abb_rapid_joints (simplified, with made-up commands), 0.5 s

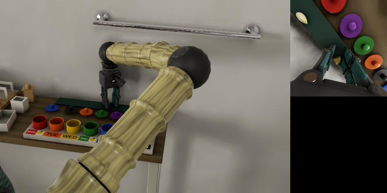R joints 121 32 54 90 -65 -71 9, 832 -168 28, 4 0 -100, -60 80 -2, 31. Torso joints 418. Camera -300 -463 714, 87 11 -49, 16 -99 5
MoveAbsJ [120.9,32.3,53.5,89.9,-64.5,-71.5,8.8], v10, fine, tool0;
g_MoveTo 30.6;
Set_torso [418.3];

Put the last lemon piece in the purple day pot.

g_MoveTo 18.7;
